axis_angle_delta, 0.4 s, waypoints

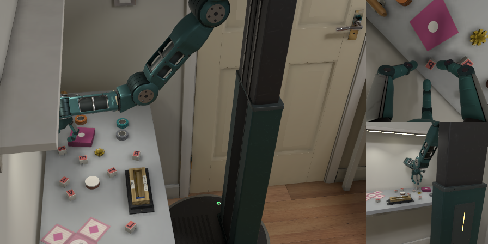R 586 -33 74, 6 -20 -98, -27 94 -21, 48, tips 0 -32 152, 28 16 152, -28 16 152. Base. Camera 422 1397 1258, -15 -77 -62, -99 17 3

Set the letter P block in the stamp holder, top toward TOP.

position: 0.3 -0.6 -4.4; gripper: 4.9; thumb: 0.0 0.0 0.0; index: 0.0 0.0 0.0; middle: 0.0 0.0 0.0
base: 0.0 0.0 0.0
